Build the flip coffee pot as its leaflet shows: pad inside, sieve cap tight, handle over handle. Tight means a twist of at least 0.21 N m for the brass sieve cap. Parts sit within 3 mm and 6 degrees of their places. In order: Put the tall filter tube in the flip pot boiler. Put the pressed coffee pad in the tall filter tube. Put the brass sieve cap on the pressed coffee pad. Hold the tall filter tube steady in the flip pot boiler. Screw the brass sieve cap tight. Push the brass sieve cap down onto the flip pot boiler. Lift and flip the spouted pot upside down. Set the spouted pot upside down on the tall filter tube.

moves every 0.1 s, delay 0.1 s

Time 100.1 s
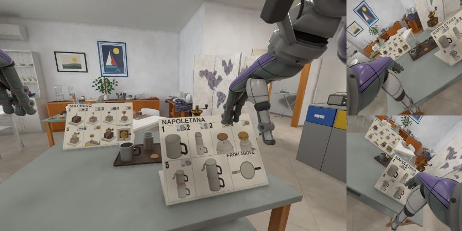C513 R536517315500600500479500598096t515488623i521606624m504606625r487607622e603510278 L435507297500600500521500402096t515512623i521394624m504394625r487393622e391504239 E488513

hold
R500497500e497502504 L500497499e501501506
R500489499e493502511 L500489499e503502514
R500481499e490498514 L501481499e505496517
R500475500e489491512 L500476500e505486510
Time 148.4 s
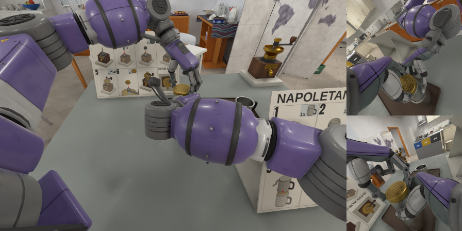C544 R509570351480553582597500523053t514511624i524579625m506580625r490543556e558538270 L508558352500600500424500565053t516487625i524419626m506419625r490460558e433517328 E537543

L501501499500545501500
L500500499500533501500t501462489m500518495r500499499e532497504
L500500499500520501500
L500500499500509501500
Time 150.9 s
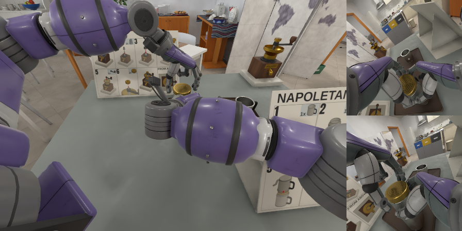C544 R509569351480553582597500524053t515511625i524580625m507580626r490543556e558537270 L508557351500600500407500464076t515498624i524408625m506407625r490460566e416517320 E537543

L500500500500457500500m500501500
L501499501500468500500i500501500
L500500501500481500500
hold
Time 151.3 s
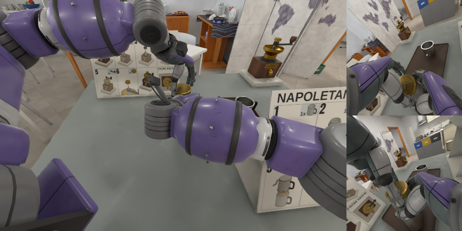C544 R509569351480553582597500524053t515511625i524580625m507580626r490543556e557537270 L509557351500600500439500421075t515498624i524408625m507408625r490460566e418514321 E537543

hold
Lt500499500i500501500
Rt505539490i497481497m499481495 Lt500495500i500506500m500505500
L501500499
Lt500495500i500506500m500505500
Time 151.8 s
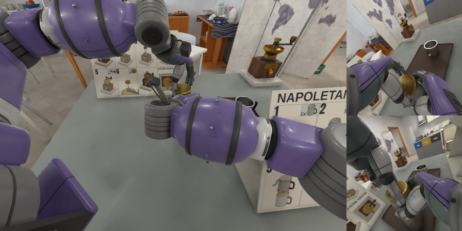C544 R509569351480553582597500524053t516511625i524580625m507580626r490543556e557537270 L508557351500600500442500419072t515497624i523410625m506409625r490460566e419514321 E537543

L500500499t500495500i500506500m500505500
Lt500495500i500506500m500505500
Lt500496500i500501500m500505500
L500500500500501500500t500496500i500499500m500505500
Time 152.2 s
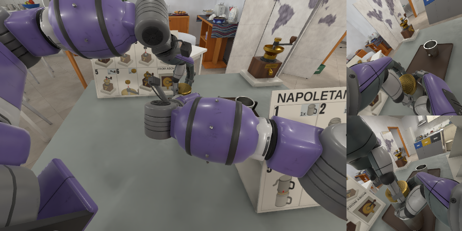C544 R509569351480553582597500524053t517511625i523580626m507580626r490543556e557537270 L509557351500600500442500419059t515491624i524417625m506416625r490460566e419514321 E537543

L500500500500504500500t500499500i500501500m500501500
L500500500500515500500t500486499i499509500m500506499r500499499
Rt502539490i498480496 L500500500500527500500t501472495i499515499m500513497r500500497e489503494
L499500500500538500500t502463491i499520497m499518495
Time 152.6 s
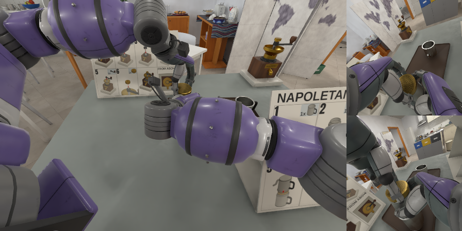C544 R509569351480553582597500524053t517511625i523580626m507580626r490543556e557537270 L509557351500600500435500424056t515489624i524417625m506418625r490460566e418515321 E537543

L499500500500545500500r500500497
L500500500500549500500t502463490i498522496m500520494r500500497
L501500501500550500500m500520495r500500497
L501500500500552499500r500500497
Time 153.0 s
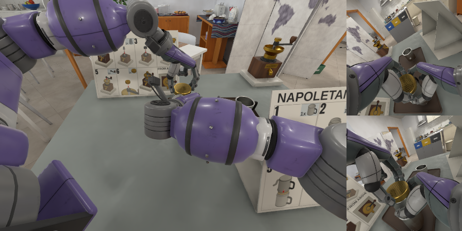C544 R509569351480553582597499523053t516511625i523580625m507580626r490543556e557537270 L508557351499600500401499484053t515486624i524418625m506419625r490460561e418517321 E537543

L500500500500554499500
R500500500500500501500 L500500499500556499500r500499497
L501500499500558500500
L501500499499557500500e552498515
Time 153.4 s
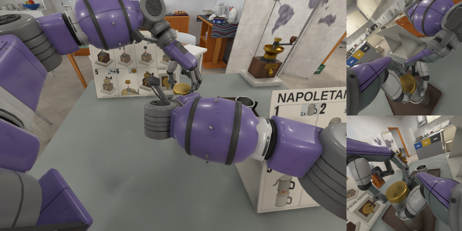C544 R509569351481553582597499523053t515511624i523580625m507580626r490543556e557537270 L508557351499600500412499548053t515487624i524419625m505419625r490460558e428517326 E537543

L501500499499555500500t503462490i498520497m501519495r500499499e553493511
L500500499500546500500
L500500498500533500500
L500500499500520501500r500499499
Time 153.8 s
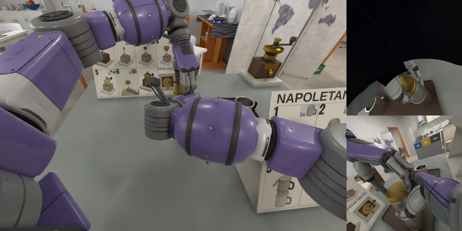C544 R509570351480553582597500523053t515511625i523580625m507580625r490543556e557537270 L509558351501600500474500597053t515488624i524420625m506420626r490458556e451517332 E537543

L500500499500509501500
hold
hold
Lt502470494i498515498m500514496
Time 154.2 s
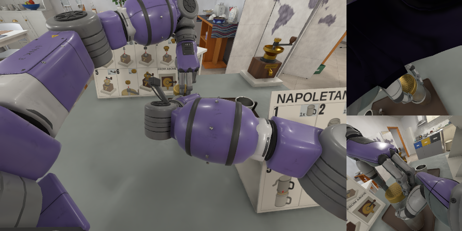C544 R509570351480553582597500523053t515511625i523580625m507580625r490543556e558537270 L509558351500600500486500599053t515488624i524420625m506420626r490457556e453517332 E537543

Lt501490499i499505500m500505499
Lt500501500i500499500m500499500
Lt500501500i500499500
L499500500500499500500t500501500i500498500m500498500
L499500500500496500500t500501500i500498500m500497500
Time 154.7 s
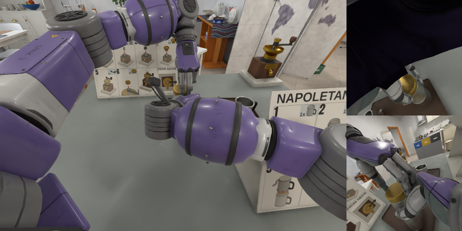C544 R509570351480553582597500523053t516511625i523580625m507580625r490543556e557537270 L509558351500600500486500599058t515491624i524418625m506419626r490457556e453517332 E537543

L499500500500487500500t500505500i500495500m500494500r500501502
Re501500500 L500500500500475500500t500509500i500490500m500490500r500501505e478499497
Rt502539490i499481497 L500500501500461500500t500507500r500501506
L500500500500450500500i499496500m500492499r500501506
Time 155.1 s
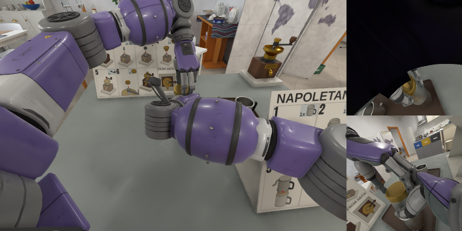C544 R509570351480553582597500523053t516511625i523580625m507580625r490543556e558537270 L508558351500600500462499593071t514498624i524410626m507413626r490458559e444516331 E537543

L500500500500444500500t501500500m499493499r500501505e447500485
L500500500500442499500m498494499r500501504
L501500500500443499500t500499500m498494500
L501500500500444499500
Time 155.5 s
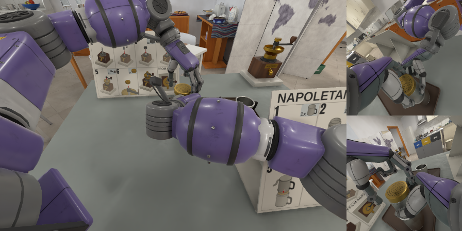C544 R509569351480553582597501524053t516511625i524580625m507580626r490543556e558537270 L508557351499600500408499538075t515499624i524410626m506408625r490460565e424517324 E537543

L501500500500446499500m500499500
L501500500500449499500i500496499m500503500e483496489
L501500500500449499500i500496499
L500499500500451500500i500499500
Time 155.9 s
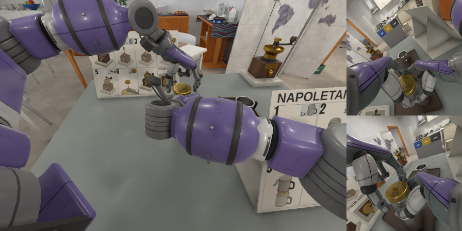C544 R509569351480553582597500524053t516511625i524580625m507580626r490543556e558537270 L509558351499600500407500464076t515499624i524408625m506406625r490460566e416516319 E537543

L500500500500457500500
L500499501501467499500
L500500501500480500500
L500500500500491500500
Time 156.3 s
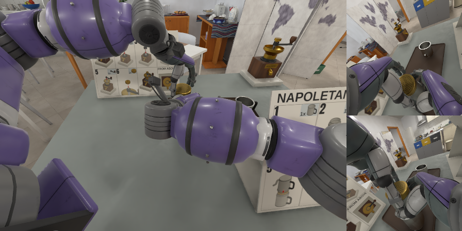C544 R509569351480553582597500523053t516511625i524580625m507580626r490543556e557537270 L508557351500600500439501421076t514498624i524408626m506408625r490460566e418514321 E537543

Lt501500500
hold
hold
Lt501495500i500504500m500505500
hold
